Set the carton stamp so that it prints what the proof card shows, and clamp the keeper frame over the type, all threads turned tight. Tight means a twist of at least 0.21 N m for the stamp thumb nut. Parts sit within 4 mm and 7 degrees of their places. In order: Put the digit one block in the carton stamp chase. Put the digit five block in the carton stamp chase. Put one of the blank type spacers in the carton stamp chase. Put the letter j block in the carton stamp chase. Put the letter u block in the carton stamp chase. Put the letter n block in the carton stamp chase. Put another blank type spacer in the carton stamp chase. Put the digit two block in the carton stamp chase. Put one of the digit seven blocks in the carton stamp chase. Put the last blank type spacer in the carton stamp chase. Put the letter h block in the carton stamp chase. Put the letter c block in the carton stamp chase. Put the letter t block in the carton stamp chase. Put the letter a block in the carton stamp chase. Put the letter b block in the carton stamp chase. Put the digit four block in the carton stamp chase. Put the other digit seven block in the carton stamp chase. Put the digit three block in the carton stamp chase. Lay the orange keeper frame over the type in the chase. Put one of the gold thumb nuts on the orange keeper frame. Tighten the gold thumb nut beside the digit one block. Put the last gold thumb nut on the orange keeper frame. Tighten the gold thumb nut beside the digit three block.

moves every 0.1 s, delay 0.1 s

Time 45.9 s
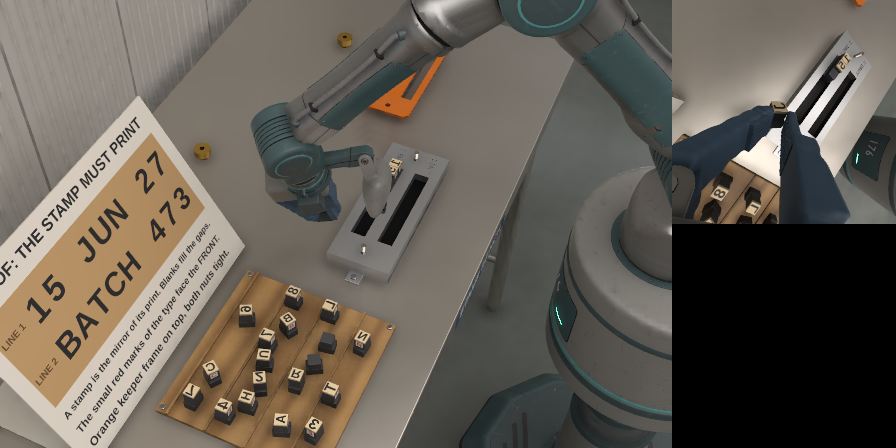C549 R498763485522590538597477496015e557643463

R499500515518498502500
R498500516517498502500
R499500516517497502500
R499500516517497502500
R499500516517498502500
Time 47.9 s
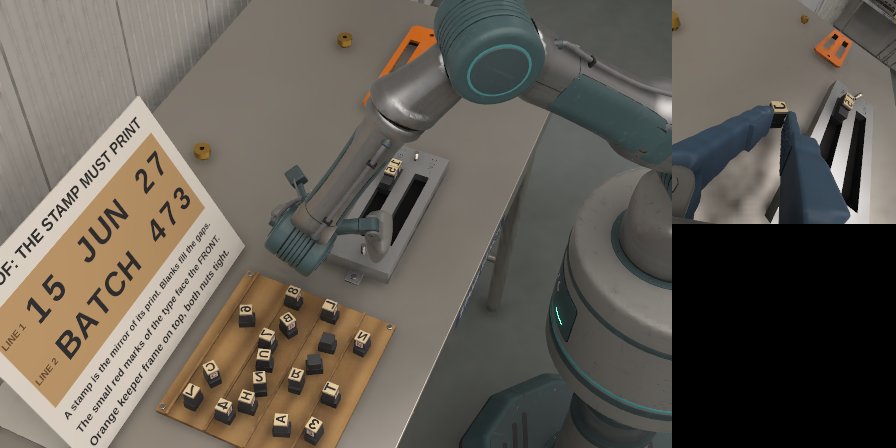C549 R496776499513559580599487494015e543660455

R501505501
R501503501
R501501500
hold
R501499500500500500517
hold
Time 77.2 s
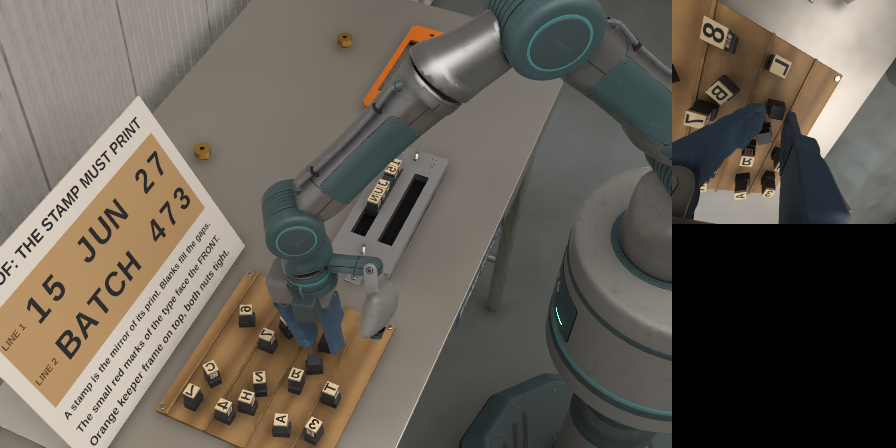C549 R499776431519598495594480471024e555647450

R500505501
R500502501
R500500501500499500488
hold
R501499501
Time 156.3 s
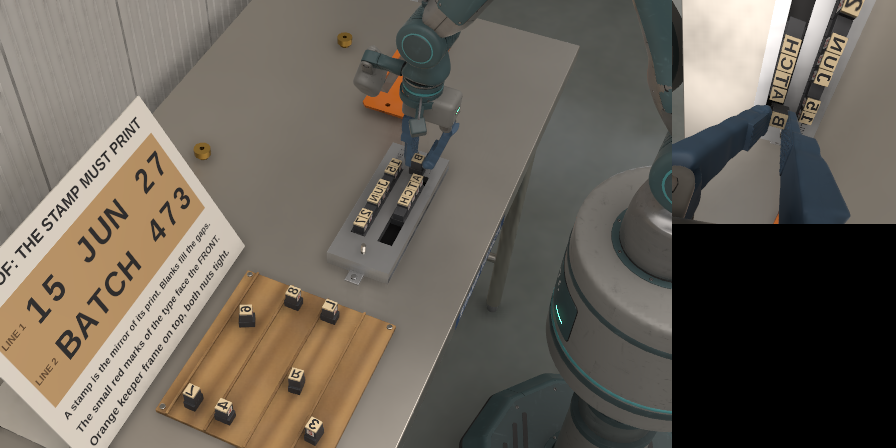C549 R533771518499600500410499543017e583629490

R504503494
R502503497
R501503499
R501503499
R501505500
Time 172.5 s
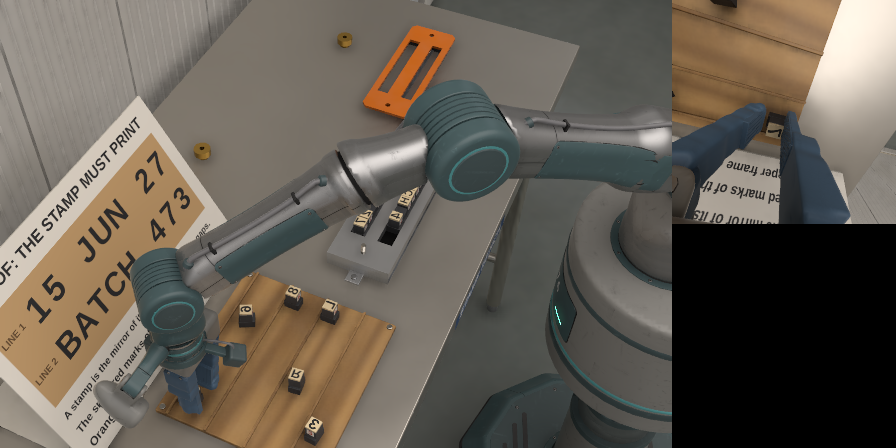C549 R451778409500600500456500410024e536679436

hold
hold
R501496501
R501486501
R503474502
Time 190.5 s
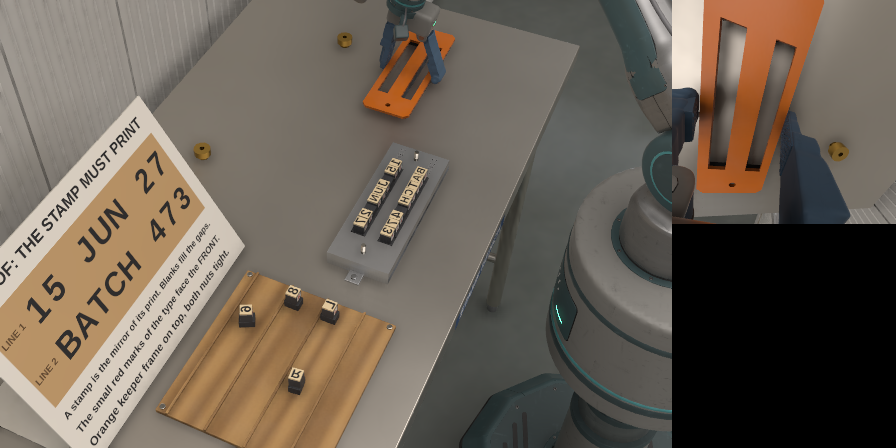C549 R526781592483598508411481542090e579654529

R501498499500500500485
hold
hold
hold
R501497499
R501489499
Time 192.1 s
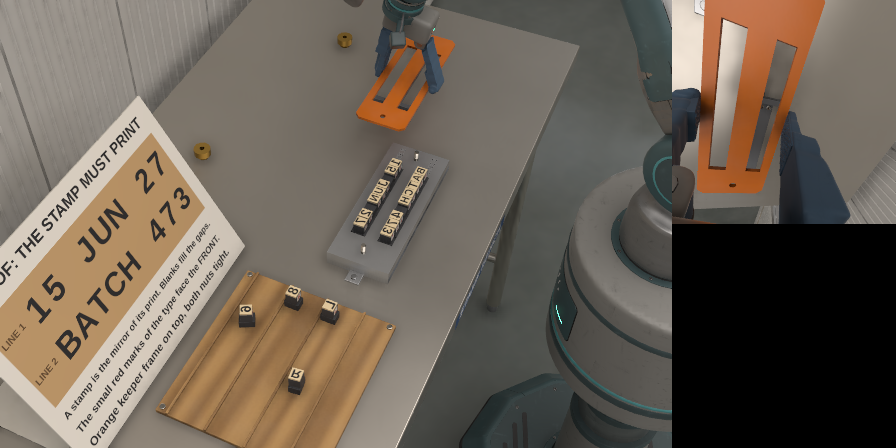C549 R521766563482598508411481542088e582636507

R494498450
R494498450
R494498451
R494498451
R494499451
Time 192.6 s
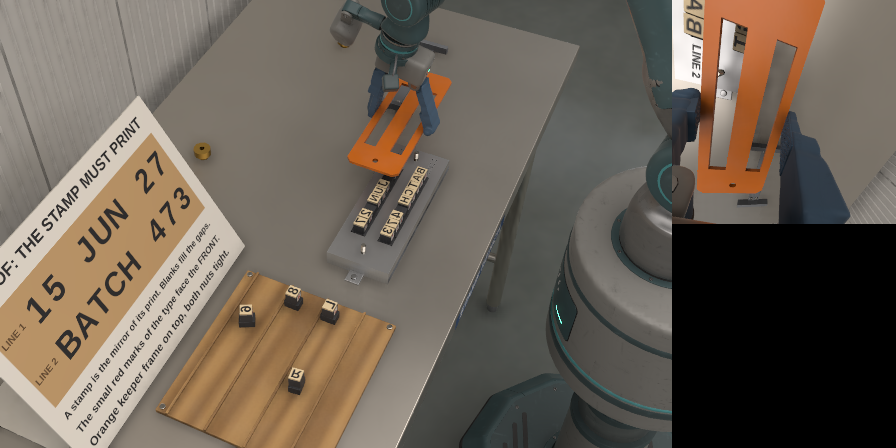C549 R518766540483598508411481542088e582632497

R494498452
R494498455
R495499460
R496500465
R497503472
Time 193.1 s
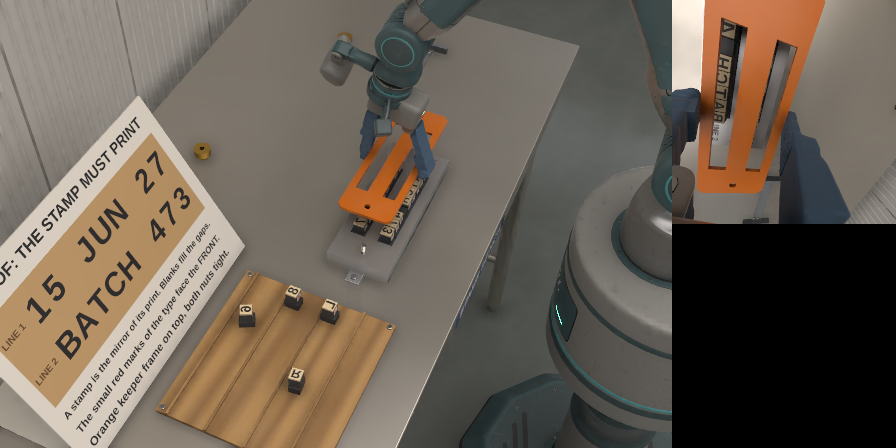C549 R514766515483598508411481542088e581629485

R498505478
R499508485
R500508492
R500505497
hold
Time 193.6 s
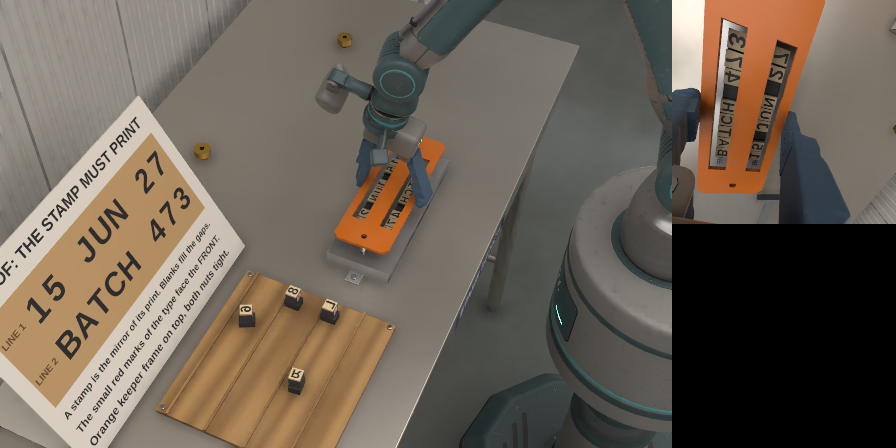C549 R512770505483598508411481542088e578630482

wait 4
R501498500
hold
hold
hold
R501500499
R502502499
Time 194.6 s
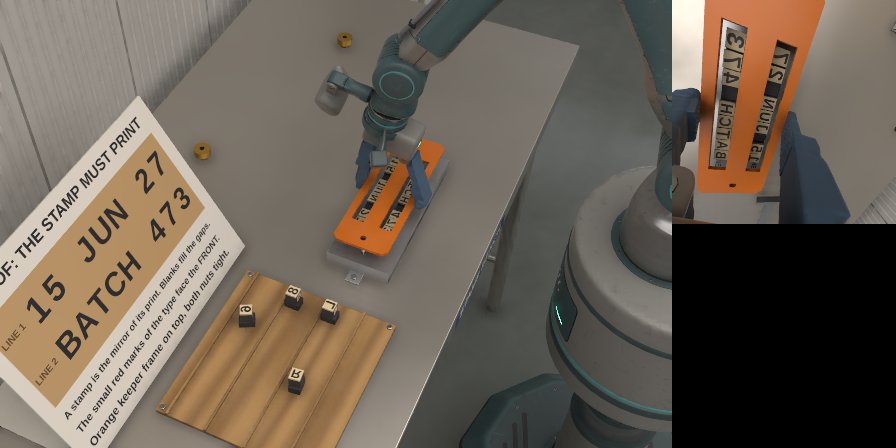C549 R512770505483598508411481542088e578630482

R502502499
R501501499
R501501499
R501501499
R501502500
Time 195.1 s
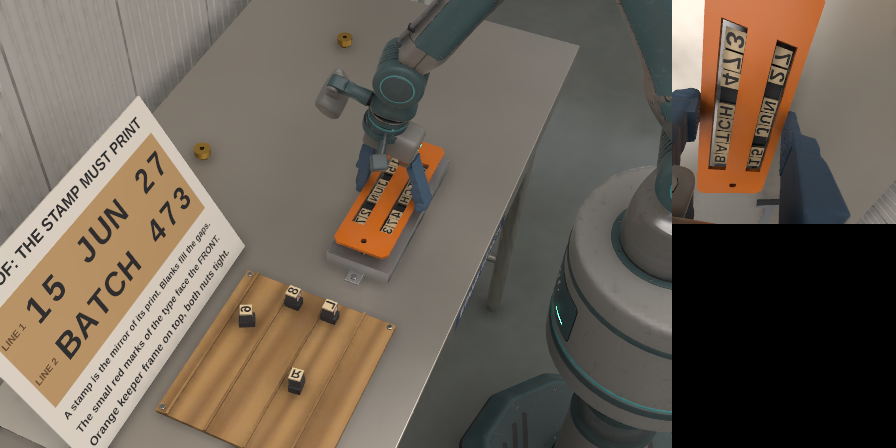C549 R512772505483598508411481542088e576631482

R501502500
R501502500
R501502499
hold
hold
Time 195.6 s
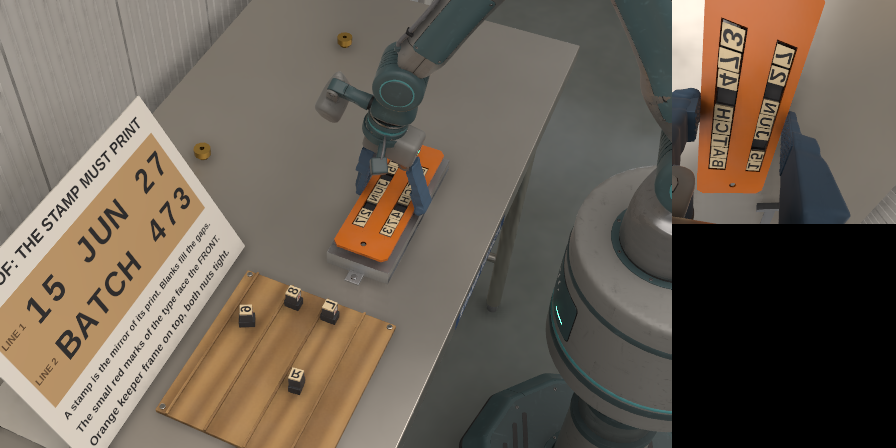C549 R512774505483598508411481542088e575632483

hold
R501501499
R501503499
R501503500
R501502500
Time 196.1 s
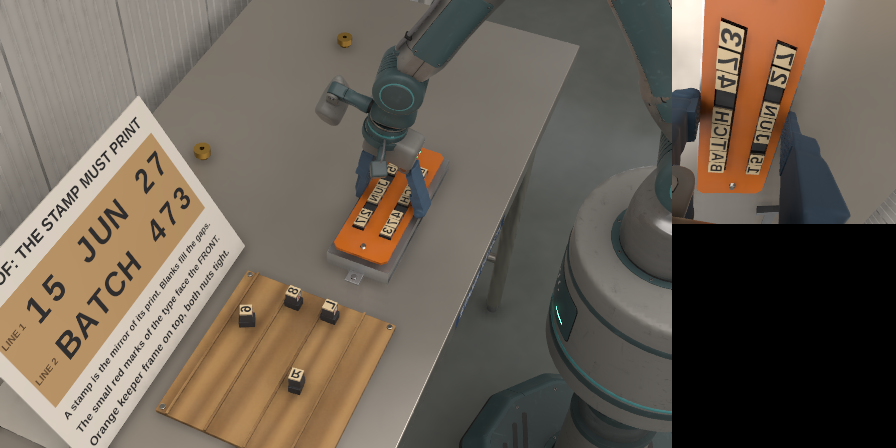C549 R512776505483598508411481542088e574633483

R501502500
R501501499
hold
R501500499500499500510
hold
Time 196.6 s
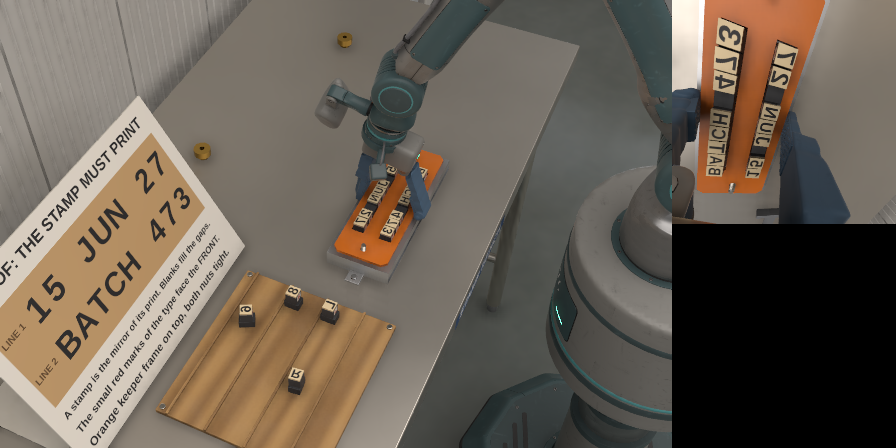C549 R512777505483598508411481541088e573633483

R501499500
R501498500500500501500
R500496500
R500494500
R500490500
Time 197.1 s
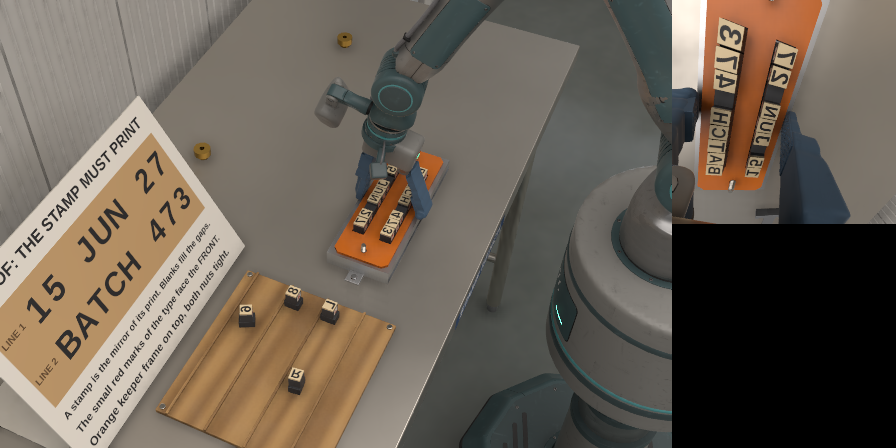C549 R512776505483598507411481541090e573633483

R501481499
R501474502500499500460
R499473518501495500460
R497477537501489500460
R496486551501481499464
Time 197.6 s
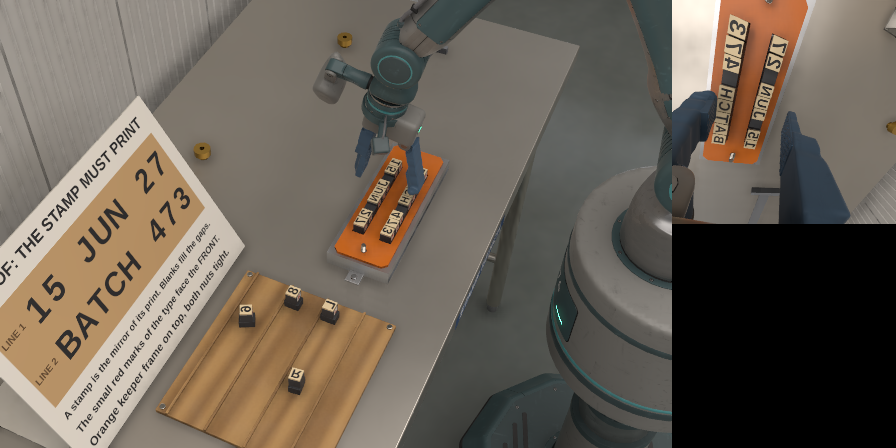C549 R512764513482598507408481533051e581629484

R496494557502475499500
R496499559503471499500
R496499560504467499500
R496499560505463498500
R496499559505460498500
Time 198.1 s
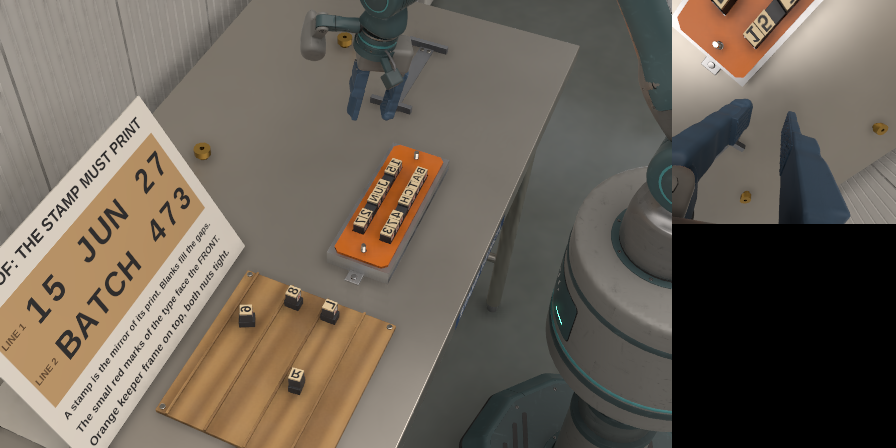C549 R509763542483598501403483484040e578634498

R496499558505459497500
R496498559505459496500
R496498559504461495500
R497499559504463495500
R497499559504465495500
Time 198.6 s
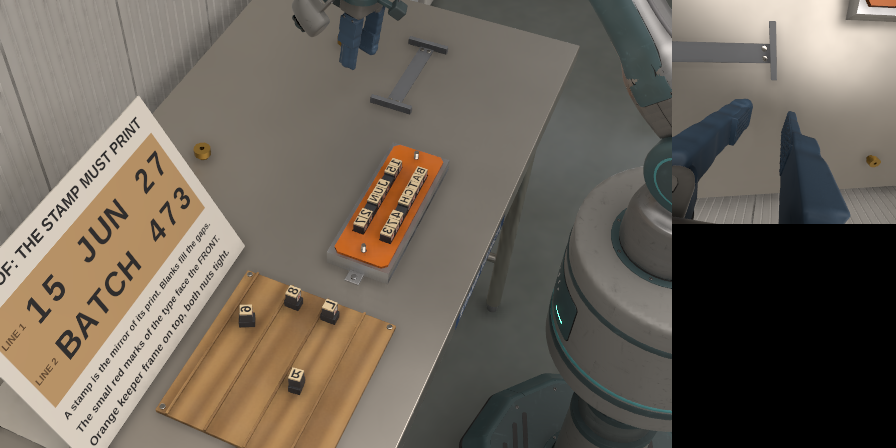C549 R507763575491600497440492420040e572648517

R497500558504469496500
R497504553503475496500
R498510545503481497500
R498518531502487498500
R499523518502491498500
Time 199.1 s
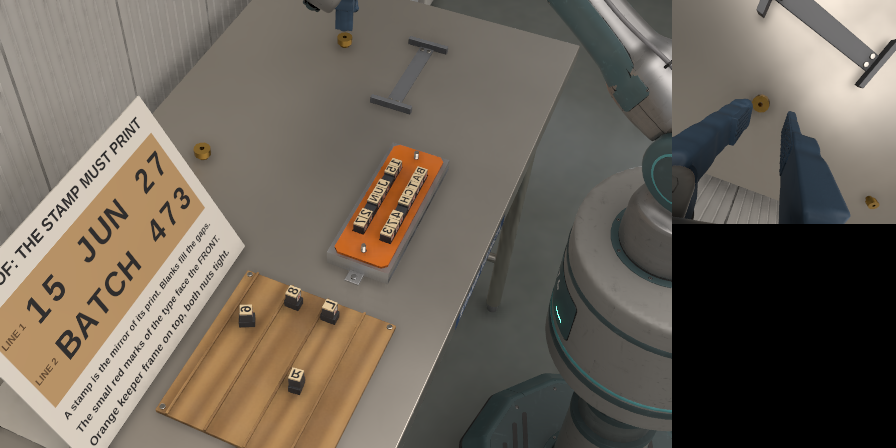C549 R505767603499600499484498401040e565671534

R500521508
R500515502
R501507499
hold
hold
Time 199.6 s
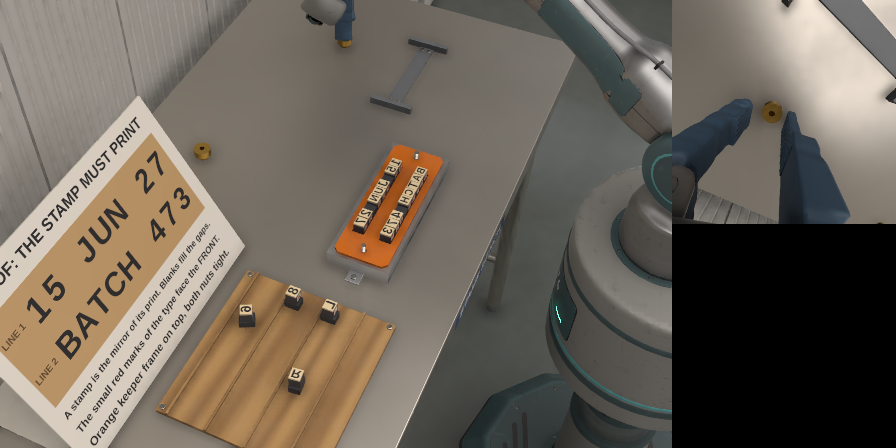C549 R505776607501600500490500401040e563681538

R500498499
hold
hold
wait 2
R502498498
hold
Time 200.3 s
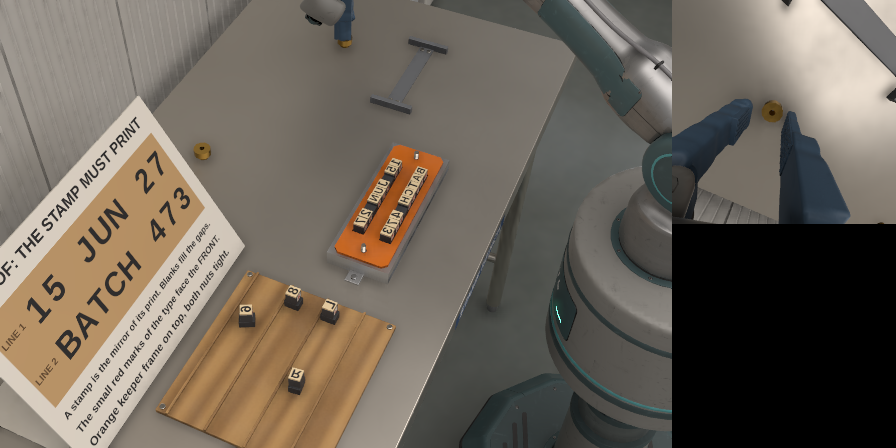C549 R505776607501600500490500401040e563681538

R501497498
hold
hold
hold
R502505499500500500496
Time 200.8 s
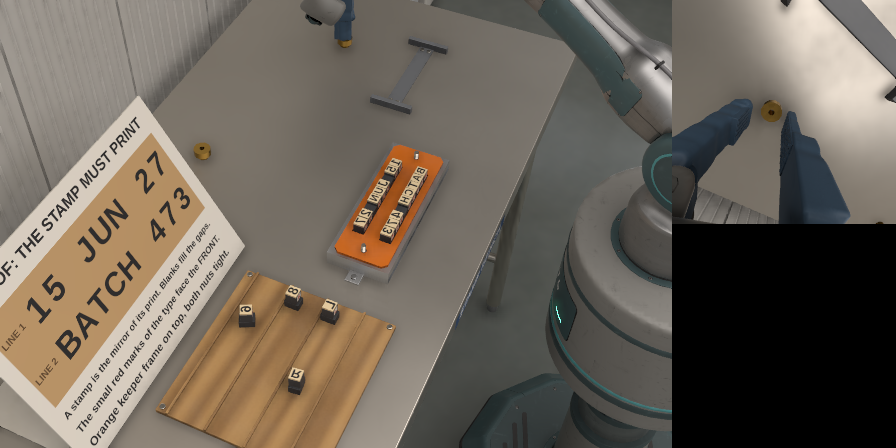C549 R505775607501600500490500401040e563680538

R503510500
R503512500
R501510500
R501508499
R501505500
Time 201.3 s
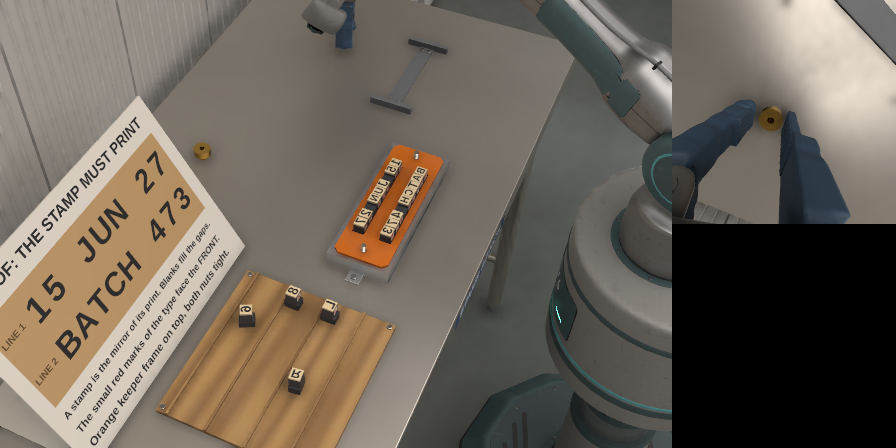C549 R505781607501600500490500401036e563683539

R501502500
R501500500500500501479
hold
hold
hold
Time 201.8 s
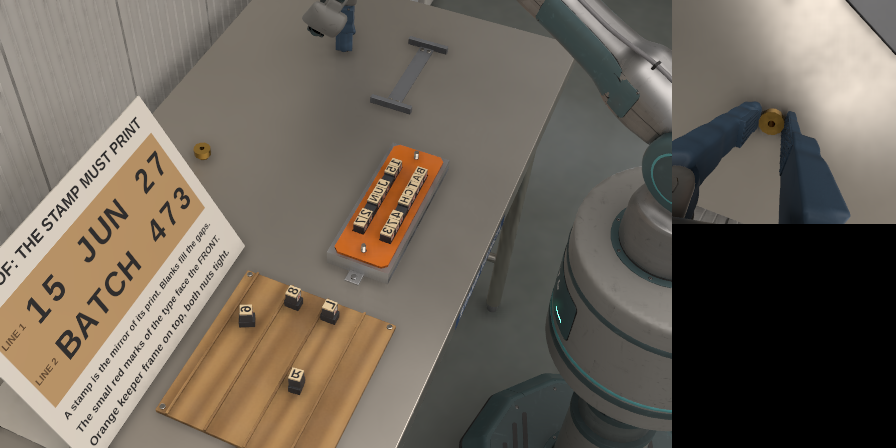C549 R505783608500600500490500401029e563684539

R501496499
R501485499
R502472498500498500500
R504457492500490500500
R507451484500480500500
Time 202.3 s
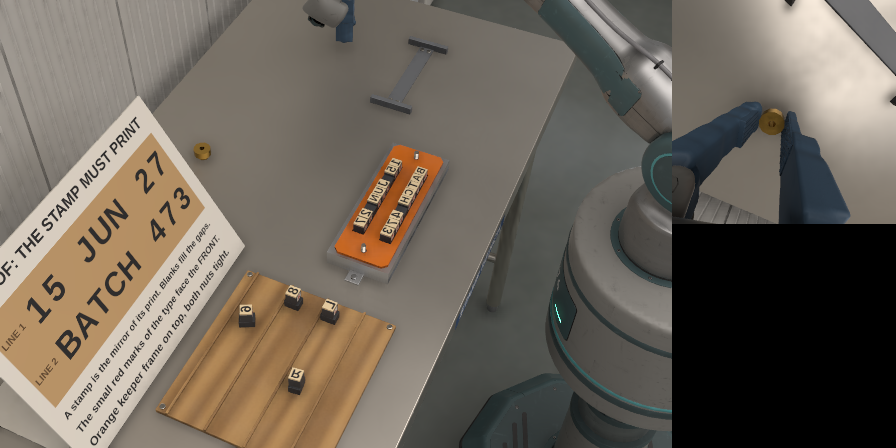C549 R505775607500600500493500400029e564681538

R514462467500470499500
R521481451500463499500
R524493443500457500500
R525496442500452500500
R525498442499448499500
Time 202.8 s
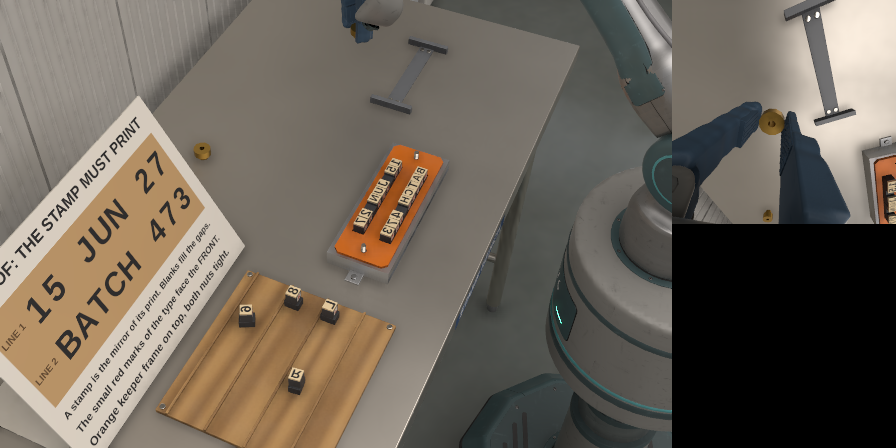C549 R514762585499600501556501417029e571655524

R525499442499446498500
R525499442499446499500
R525499442500448499500
R525499441500451499500
R524499442499455499500
